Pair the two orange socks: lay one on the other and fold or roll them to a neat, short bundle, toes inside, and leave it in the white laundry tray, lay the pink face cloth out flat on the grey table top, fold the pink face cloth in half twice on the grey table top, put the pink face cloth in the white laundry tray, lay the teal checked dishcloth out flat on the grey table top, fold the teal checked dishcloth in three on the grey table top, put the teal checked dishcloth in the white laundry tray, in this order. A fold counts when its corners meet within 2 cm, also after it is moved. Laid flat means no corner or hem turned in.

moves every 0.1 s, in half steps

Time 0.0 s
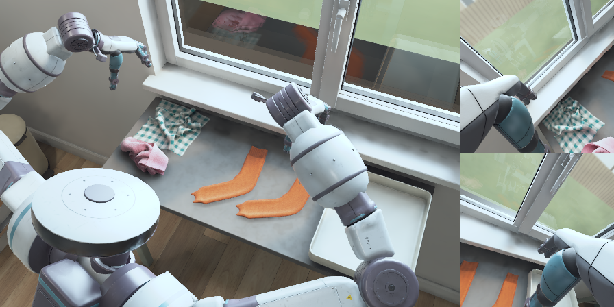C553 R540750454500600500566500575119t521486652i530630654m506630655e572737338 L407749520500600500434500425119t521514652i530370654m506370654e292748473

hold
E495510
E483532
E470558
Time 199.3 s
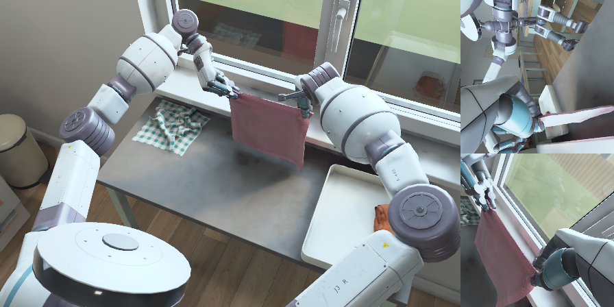C553 R544757481507600500495500600000t520548655i531566656m505565655e581687347 L490756505577564494508500600000t522451654i527432656m509444579e389741450

hold
hold
hold
hold
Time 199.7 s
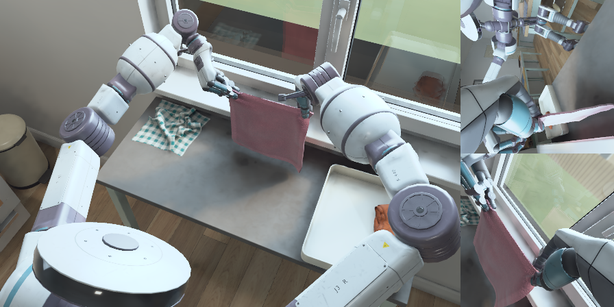C553 R544757481507600500495500600000t520548655i531566656m505565655e581687347 L490756505577564494508500600000t522451654i527432656m509444579e389741450

hold
hold
hold
hold
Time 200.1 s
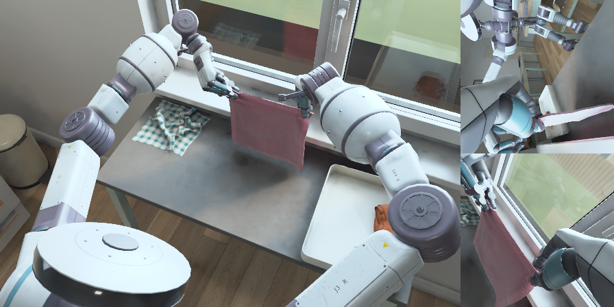C553 R544757481507600500495500600000t520548655i531566656m505565655e581687347 L490756505577564494508500600000t522451654i527432656m509444579e389741450

hold
hold
hold
hold
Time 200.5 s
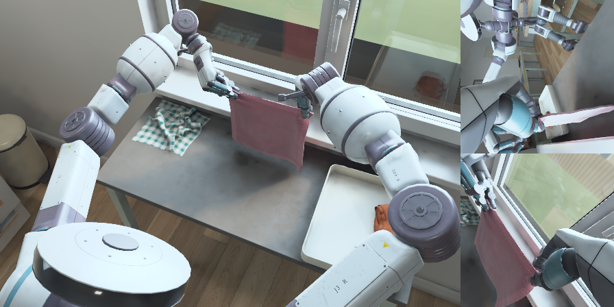C553 R544757481507600500495500600000t520548655i531566656m505565655e581687347 L490756505577564494508500600000t522451654i527432656m509444579e389741450

hold
hold
R493512479502500499500 L488508483
R484524459504500500500 L478520462504498500500
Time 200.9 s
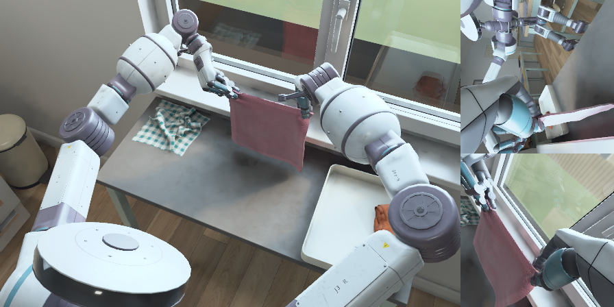C553 R543757480507600500495500600000t520548655i531566656m505565655e582687347 L490757504576564494508500600000t522451654i527432656m509444579e388741450

R472538434504500500500e538520452 L465534437508498499500e395540486
R463548418507500501500e543528445 L456542419509498496500e378546479
R462562412509500500500 L454558413509500496500e379548471
R463574414509500500500 L456570417509500496500e390548466
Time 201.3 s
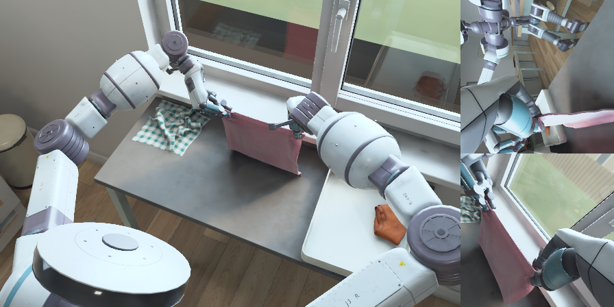C553 R537766466507600506495494600000t520548655i531566656m505565655e589691337 L483766490578563499507493600000t522451654i527432656m509444579e366750446

R466584421507498501500 L459580424509500496500e403544465
R469592426507498501500 L461586430509500496500e410542462
R470596430507500501500 L464590431511500495500e416540459
R470594430507500501500 L464588431511500495500e418538456
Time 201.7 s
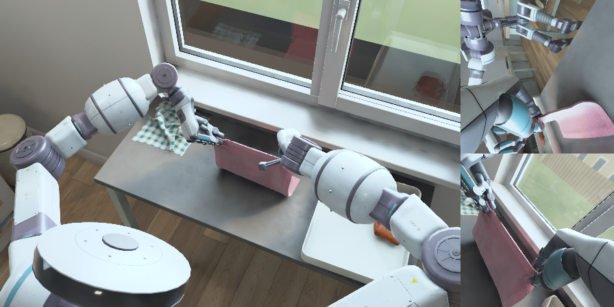C553 R530784451508599512495488599000t520548654i531567656m505565655e595699330 L476783476580560504506486599000t522451654i527432656m509444579e348759438

R471588432508498503500 L464586431511500495500e423530456
R474582433510498502500 L466580434511500495500e430524457
R476576438510498502500 L468572440513500494500e435518459
R475572441509500500500 L470568443514500496500e440516459
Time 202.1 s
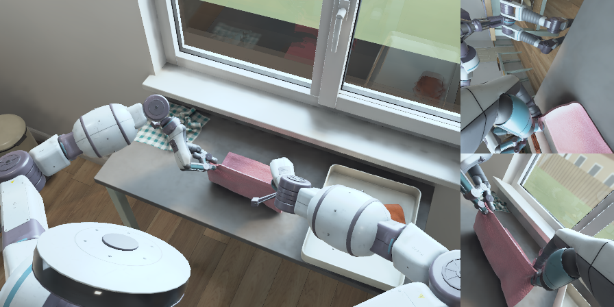C553 R525800439506598519494481598000t520548654i531567656m505565655e600713324 L471799463582556508506477597000t522451654i527432656m509444579e334765430

R476570443509500500500 L470566443514500496500e442512460
R476568443512498501500 L470564443515500493500e444508459
R477570440512498501500 L470564443515500493500
R478566442512498501500t503521493m501494497 L471560445515500493500i501521492
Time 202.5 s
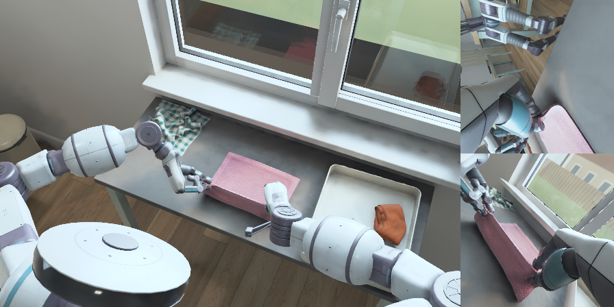C553 R520813428506596527494473596000t520548654i532567656m505565655e603727319 L466812452585552514505467594000t522451654i527432656m509444579e324767422

R482556451509500500500t502512495i498492497m501500498 L476550452511500495500t500488495i499513495m500501503
R486540465t501497498i498506499m500510499 L482534464507500497500t499504498i497497498m500502509
R491520480503500501500t501485499i499515499m500513499 L486516480t500515499i496486499m500501509
R496506491t501483500i499518500m500515500 Lt501517500i497483500m500500508
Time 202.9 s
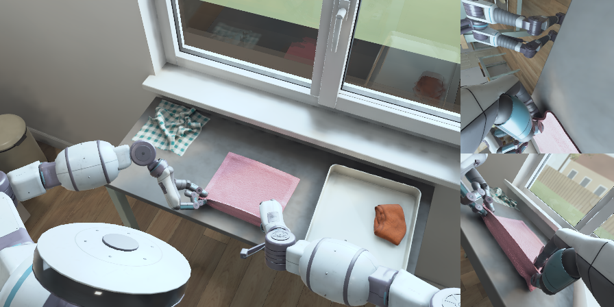C553 R517821421506595531494469595008t521545653i530573655m506573654e604737316 L462820445586549516504462592000t521455653i524428655m509446586e318768417

Rt500486500i500512499 L498498495i499487499m500500507
R498498496t500495500i500504499 L500496496t500505500i500496499m500501504
R498498496i500499499 L498496496i500501499m500500502
R498496496 L498496496
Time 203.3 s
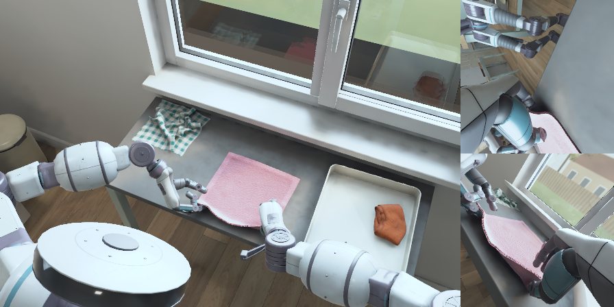C553 R517821420506595532494469595031t521532653i530584654m506583654e605737315 L462820445586549516504462592016t521467653i523416654m509446592e317768417

R498494496 L498494495
R499490492 L495490494
R498480481497500499500 L488478488496498502500
R498468472496500500500t500498500i500502500m500502500e503472483 L480466480494496505500t500503500i500497500
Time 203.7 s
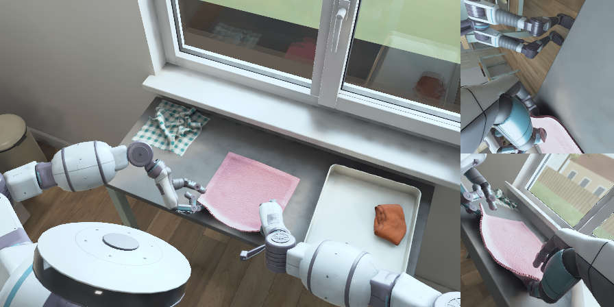C553 R516819418506595531494469595031t521532653i530584654m506583654e605736313 L461818443585549516504463593016t521468653i523416654m509446592e316767416

R503466472492500501500t500494500i500506500m500506500 L477462479488486508500t500505500i499495500
R507470477490500502500t500493500i500507500m500508500 L480468485483476512500
R510480484489502501500t500494500 L486476493482470513500e484472494
R509486491491502500500 L490480498482468515500e488472497
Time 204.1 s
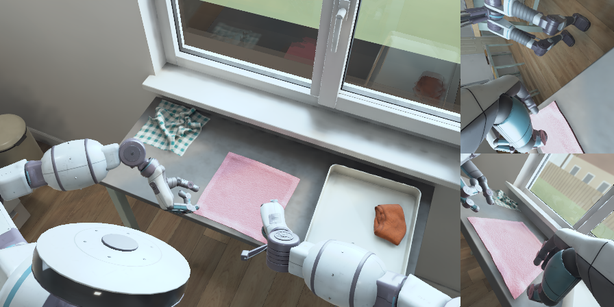C553 R517812413505597526494475597044t521526653i530590654m506591654e606729309 L456811440579557523492472596023t521472653i522412654m509446592e311761414

R511490495491500500500 L491484500482468515500e490476498
R512490497492500501500 L493484499482468515500
R512490497492502501500 L494486501482468513500
R510490498492502501500 L495484502482468513500
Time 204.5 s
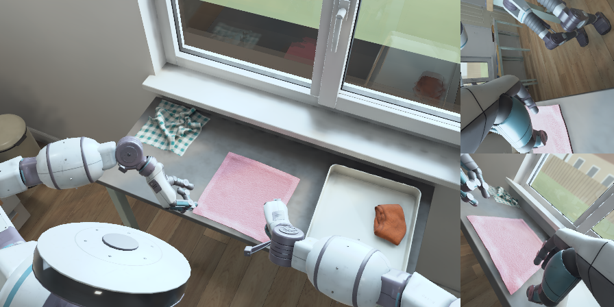C553 R520811412505598520495480598046t521525653i530591654m506592654e606726308 L454808441566568532472482594023t521472653i522412654m509446592e309757414

R510492498492500501500 L495488502482468515500
R511492499492500501500 L496488502482468515500
R511492499492502501500 L496488502483466512500
R510492498494502501500 L496488502483466512500
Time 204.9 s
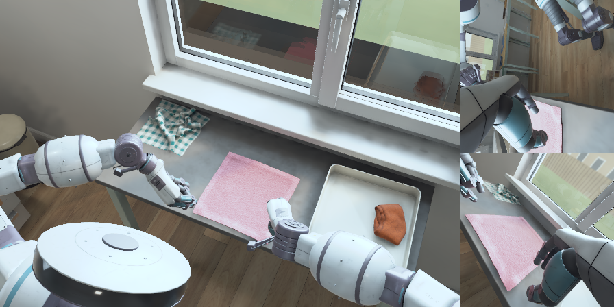C553 R522809412504599514496486599046t521525653i530591654m506592654e606722307 L453806441550578537452489587023t521472653i522412654m509446592e309755414

R507494497494500501500 L495490502483466510500
R508494499494500501500e498480501 L497492503483466510500e498496501
R509494500494502501500 L497494503484466509500e500484504
R508496499494502501500 L497492503484466507500t500502500i500498500
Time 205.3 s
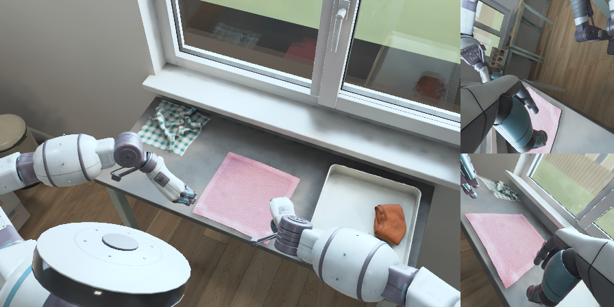C553 R524808411504599510497490599046t521525653i530591654m506592654e606719306 L451805442535586538433495574023t521472653i522412654m509446592e310753415

R508496499494500501500 L497492503483464506500t500503500i499497500
R506494499494500501500 L498494505483464506500i500498500
R506496499494500501500 L498496505485464505500i500499500
R506496499494502501500 L498496505485464505500
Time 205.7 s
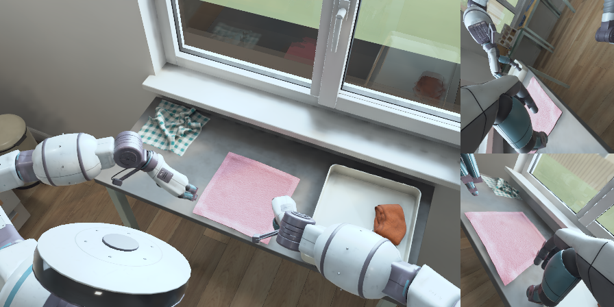C553 R525807411503600506497494600046t521525653i530591654m506592654e606717306 L450804443522591535416499555027t521475653i522409654m509446592e310751415

R506496499494502501500 L498496505485464505500
R504498500 L498496505486464504500
R504498500496500500500 L498498505486464504500
R504498500496500502500 L498498505488462503500
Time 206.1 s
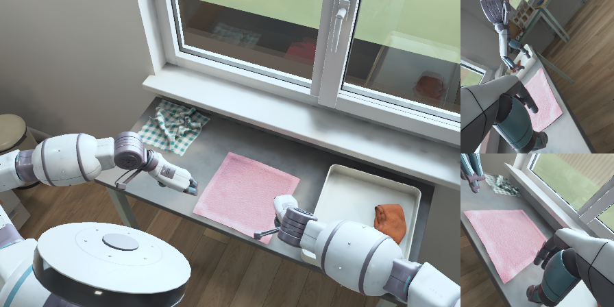C553 R526807410503600502498498600046t521525653i530591654m506592654e605716306 L449804444511595529405501532027t521475653i522409654m509446592e310751415

R504496500496500502500 L500498504488462503500
R506498499496500500500 L500498504487462501500
R504498500496502500500 L500500504487464501500
R504500500496502502500 L498500505487464501500
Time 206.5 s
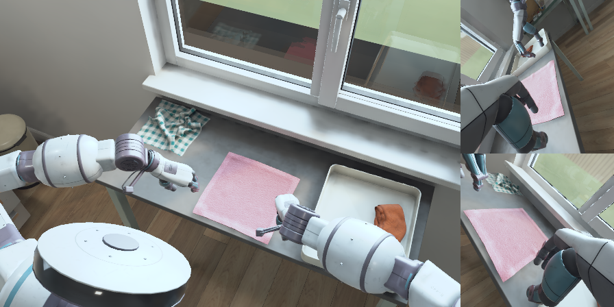C553 R527806410502600499498501600046t521525653i530591654m506592654e605715306 L448803445502597522400501505027t521475653i522409654m509446592e310751416

R503500501496500502500 L498500505487462501500e504498505
R504500500496500502500 L498500505487462501500
R504498500496500500500 L498502505489462501500
L498502505489462501500
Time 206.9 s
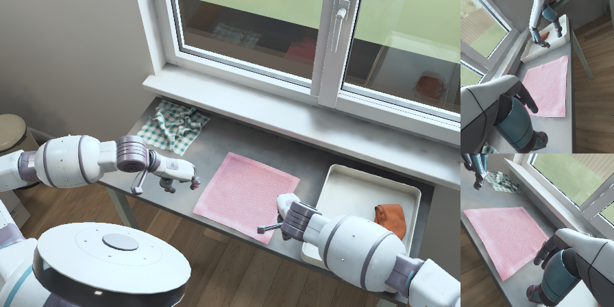C553 R528806410501600497499503600046t521525653i530591654m506592654e605714307 L448804445497599513402500478027t521475653i522409654m509446592e312752417

R503498501496500502500 L497500508487462501500
R503500501496500502500 L499500507487462501500
R505498502496502502500 L498502505488462503500
R504498500496502500500 L498502505490464502500
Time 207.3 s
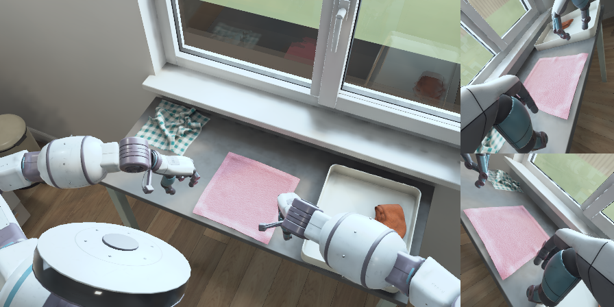C553 R528806410501600494499506600046t521525653i530591654m506592654e605713307 L447804446493600503412496453027t521475653i522409654m509446592e314753418

R504498500 L496500506490464502500e511500510
R503500501498500501500 L496500506489466501500
R502500499498500501500 L500500504494476501500
hold
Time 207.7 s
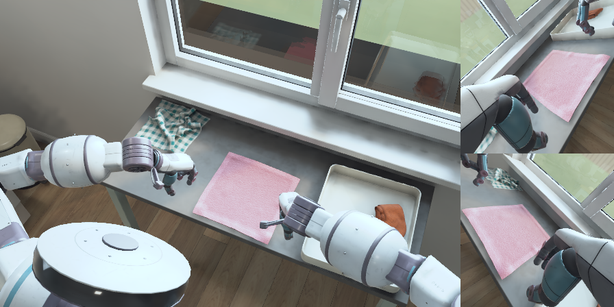C553 R529806410500600492499508600046t521525653i530591654m506592654e605713307 L447804447493600495425491435027t521475653i522409654m509446592e316754420

hold
hold
Lt500501501i500498501m500500502
Lt500509502i501490502m499501512
Lt500522502i501476501m498485539
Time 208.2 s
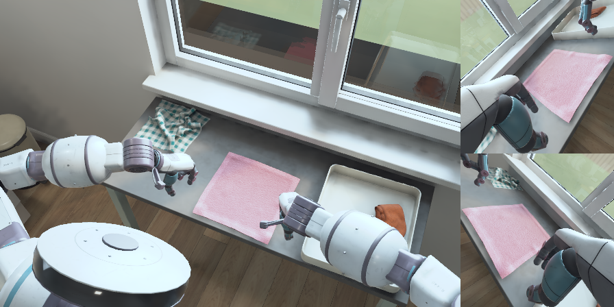C553 R529806410500600492499508600046t521525653i530591654m506592654e605712307 L447804447493600495425491434031t521478654i522405656m509447596e316754420

Lt501530500i504469499m496449556
Lt501525498i504477498m498434546
Lt500518496i506485497m499447520
Lm500473502
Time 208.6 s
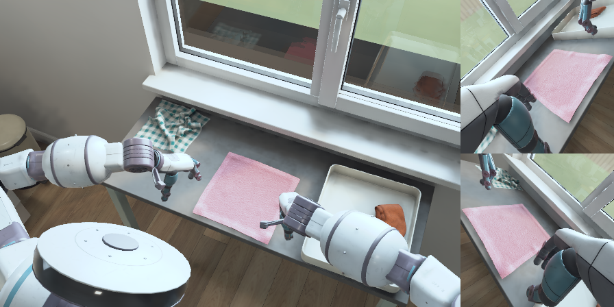C553 R529806410500600492499508600046t521525653i530591654m506592654e605713307 L447804447493600495425491434108t522509653i527375655m505385655e316754420

Lm500485500
Lt500502500
R494500501498500501500e497490508 L503500497498500501500t500491502i501502500m500508501
R483500501 L510498489496500502500t500487502i501505500
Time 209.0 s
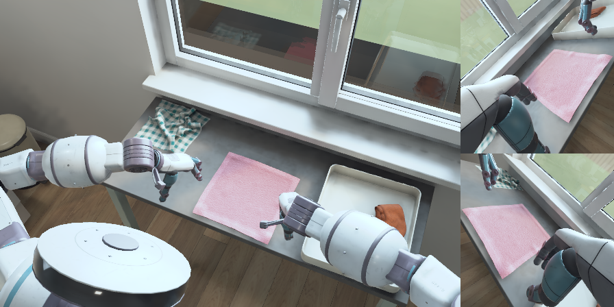C553 R529806410500600492499508600046t521525653i530591654m506592654e605712308 L447804447492600495425491434117t521512652i529375655m505373655e316754421

R472500502496500500500 L519498483496502502500t500485501i500507500
R470498501496500500500 L523498483497502503500t500489500i500504498m500507499
R470500501494500501500 L523500483497500503500t500490500m500508500
R470502501494498501500 L522500481495500504500t500490500i500504499m500510500
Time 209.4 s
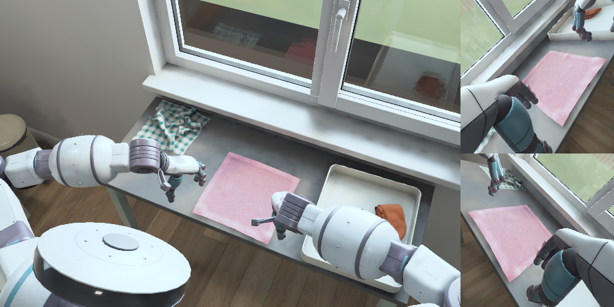C553 R523805410500599489499511599046t521525653i530591654m506592654e603710314 L451804443491599493425488435089t521495653i530384655m506387654e321756424

R470504503496498500500 L520502482t500489500i500507500m500511500
R470506502496500500500e488488536 L521506484496500502500t500490500i500510500m500511500
R473508503 L519510485496500502500t500491500i500510500m500511500
R476510504497500499500 L517514488t500491500i500510500m500511500
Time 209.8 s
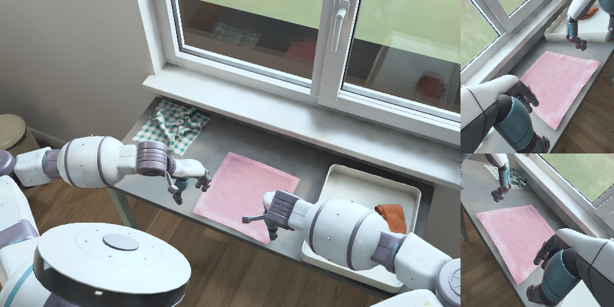C553 R517806410500599485499515599046t521525653i530591654m506592654e601708321 L455804440489599490425485435065t521483653i530394655m506401655e326758427

R482516504 L513518490t500493500i500511500m500505500
R486518504498500501500 L512520492t500499500i500511500m500504500
R489518505 L510520493t500498500i500505500m500502500e508506503
R491520504 L507522497i500504500e510504502
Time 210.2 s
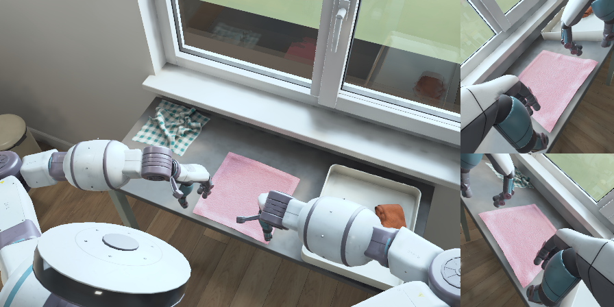C553 R514810411500599484499516599046t521525653i530591654m506592654e599710326 L458809438488599489425484436050t521478654i529406655m506408655e329760428

R491520504 L505522498500500500500t500497499m500502499
R493520503 L505524498t500499500m500501500
R493520503 L505522498
R495522502 L504522498
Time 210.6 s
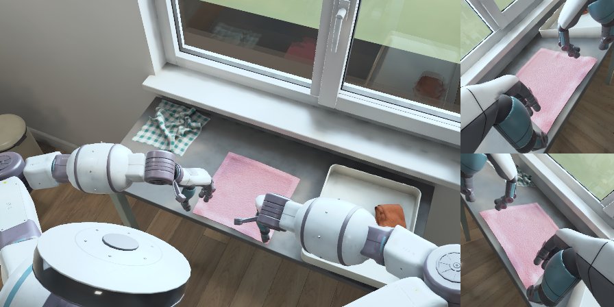C553 R512814412500599484499516599046t521525653i530591654m506592654e599712329 L459813438488599489425484436046t521475653i529408655m506409654e330762428

R496524502 L502524499
R500522500 L502524499
R499524498e499510507 L500524500
R500524500 L500522500
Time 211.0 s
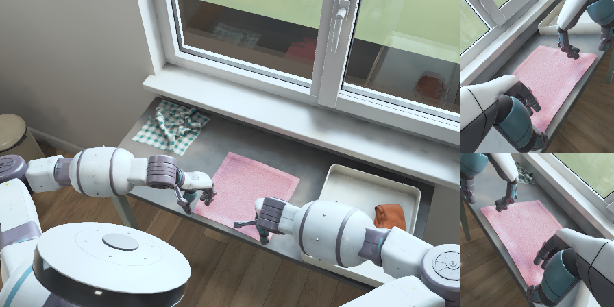C553 R512819412500599484499516599046t521525653i530591654m506592654e599715330 L459818437488599489425484436046t521476653i529408655m506409655e330765427

R500518500 L500518500
R500510500
hold
hold
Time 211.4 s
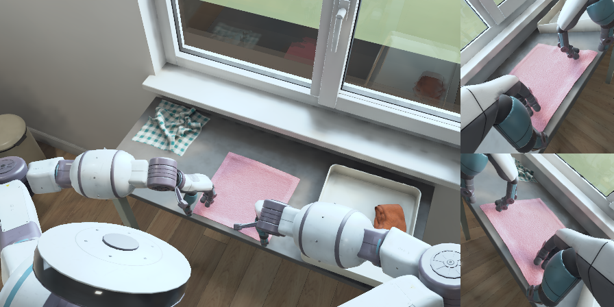C553 R512821412500599484499516599046t521525653i530591654m506592654e598717331 L459820437488599489425484436046t521476653i529408655m506409655e330766427

hold
R500502500 L500502500
R499504498 L499506498
R499508498 L499508498
R499508498 L499508498
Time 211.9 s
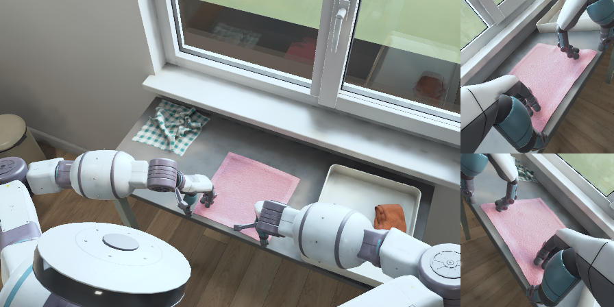C553 R512822412500599484499516599046t521525653i530591654m506592654e598717331 L459821437488599489425484436046t521476653i529408655m506409655e330766427

R500508500 L498508501
R502508499 L497510499
R501508497
Ri500501501m500500501 Li500501500m500499500
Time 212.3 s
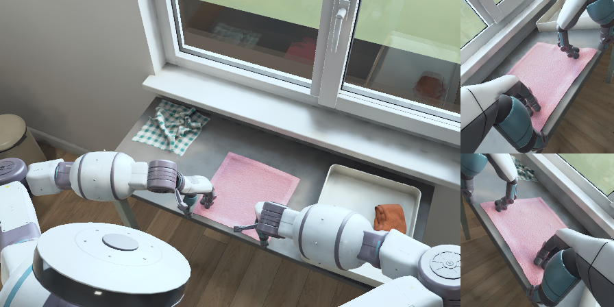C553 R512823412500599485499515599046t521525653i530591654m506591654e599718331 L459822437488599490425484436046t521476653i529408655m506409655e329766426

L500504500
R500506500
Li501501500
L500504500
Ri500502500 L500506500
R501508497 L500508500
hold
Li500499500
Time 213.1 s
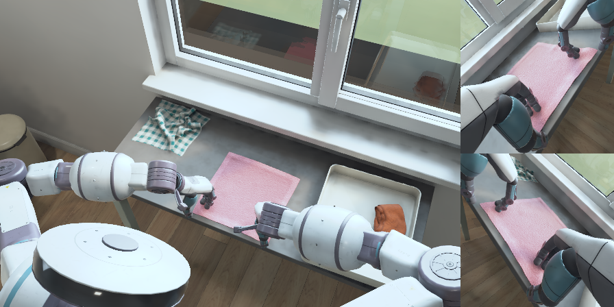C553 R512823412500599485499515599046t521525653i530591654m506591654e599719331 L459823437489599490425485435046t521476654i530410655m506409654e329767426

Ri500502500 Lm500498501
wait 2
R499508494i500502501 L497508493
R495508485 L494508481
R490508469 L488508468
